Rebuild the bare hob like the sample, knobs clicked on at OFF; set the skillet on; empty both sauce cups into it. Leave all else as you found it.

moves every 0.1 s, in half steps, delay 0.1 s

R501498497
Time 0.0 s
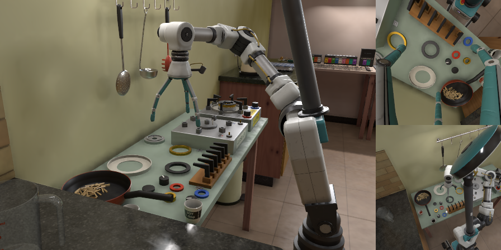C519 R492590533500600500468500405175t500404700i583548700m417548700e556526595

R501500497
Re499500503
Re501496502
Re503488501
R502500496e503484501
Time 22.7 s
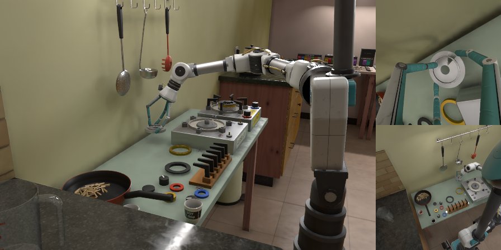C519 R459625620453588493588548508069t500491695i553522699m447523700e582548620

R542464502491544482500
R544466502494546483500
R546468501494546483500
R547472503494546483500
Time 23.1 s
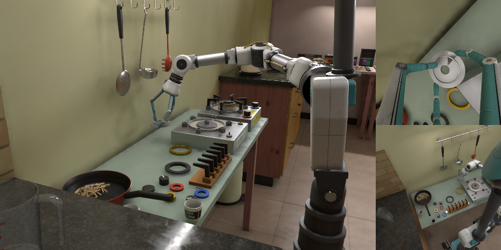C519 R466620621461592498591538483069t500491695i553522699m447523700e583541620

R547474503495546484500
R547474503497546485500
R549476502497548485500
R547476503498548487500
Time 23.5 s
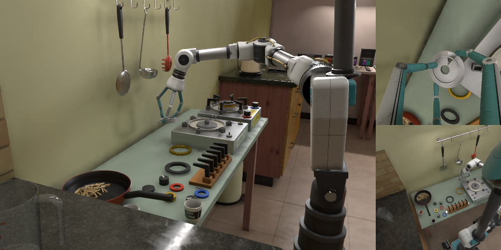C519 R474616622470595505586529458069t500491695i553522699m447523700e585537620

R547478503498548487500
R550480503501548487500
R550480503502548489500
R549480502502548489500e504476495
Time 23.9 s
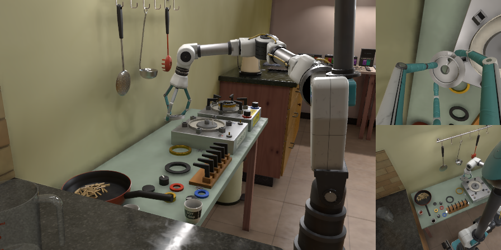C519 R482614624479597511573523436069t500491695i553522699m447522700e587533620

R549480502503548491500
R549482502505548490500
R549482502506548491500
R550482503507548493500e508508505
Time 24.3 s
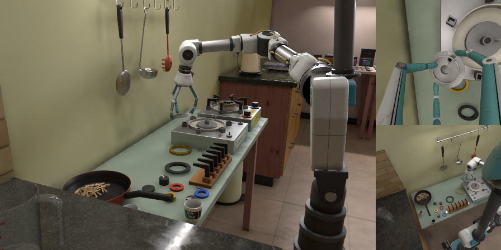C519 R491611625488598517554521419069t500491695i553522699m447522700e588529619

R550484503508548495500e508508505
R550486503508548495500
R550488503510546493500
R549488502511546495500
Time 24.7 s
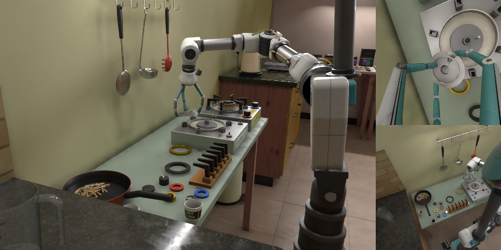C519 R499609627497597524531524408069t500491695i553522699m447522700e590529620

R550488503514546496500
R552490502515548497500
R552492502515548497500
R552492502516546499500
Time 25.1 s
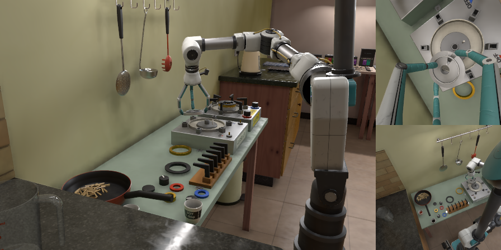C519 R508608628506595530506530405069t500491695i553522699m447522700e591528620

R550494503516546499500
R550496503517546501500
R550500503517546501500
R550506503520544501500e506500501
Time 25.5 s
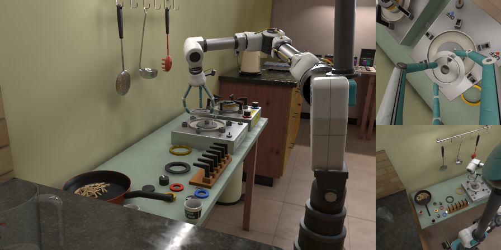C519 R517607630515592536481539410069t500491695i553522699m447522700e593527620

R544510502520542501500e500500500
R534516502518536502500e494500499
R522514497514528503500
R513510498508516502500
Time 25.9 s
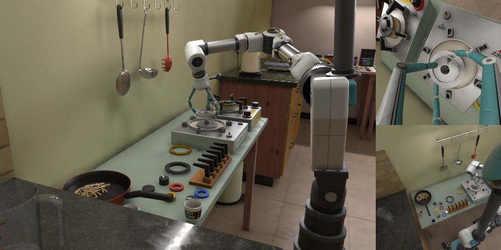C519 R525609631524588541460547422069t500491695i553522699m447522700e593527620

hold
hold
hold
hold
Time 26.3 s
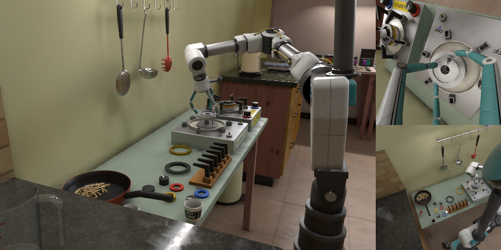C519 R526611631526587543454550427069t500491695i553522699m447522700e592527620

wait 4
R501504497498500501500
R498512497497500502500
R499518498
R499520498497500502500
R501520497
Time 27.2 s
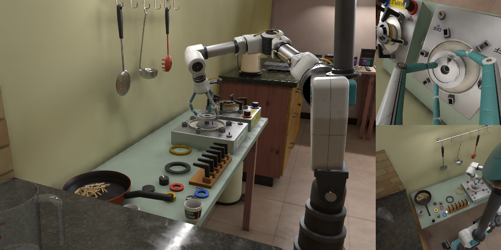C519 R526614631526587541454549426069t500491695i553522699m447522700e592528620

R501518497
R501512497
hold
R502498496
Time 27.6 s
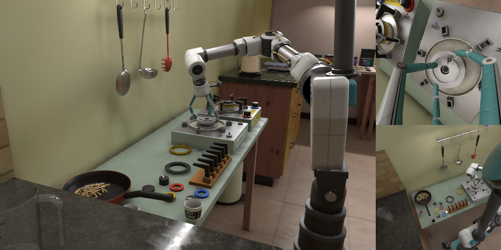C519 R526617631525588541454548425069t500491695i553522699m447522700e592530620

hold
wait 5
R501502497
R501508497
R501514497
